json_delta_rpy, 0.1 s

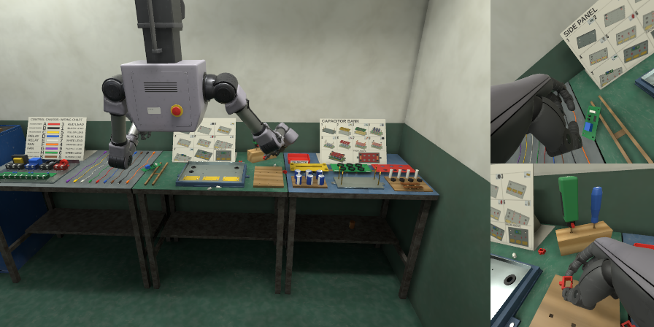R 524 -395 878, -12 60 -79, 99 4 -11, 7, tips 14 30 124, 22 61 125, 5 45 62, -12 42 56, -28 40 51. L 460 310 1007, 0 0 -100, -100 0 0, 9, tips 15 -30 108, 22 -63 110, 5 -44 74, -11 -40 66, -27 -38 59. Base. Camera -1226 -388 1599, 91 6 -40, 6 -100 -1

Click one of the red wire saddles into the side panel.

{"right": {"grip": 0.00}, "base": {"forward": 0.1, "left": 1.9, "turn_left": 0.2}}
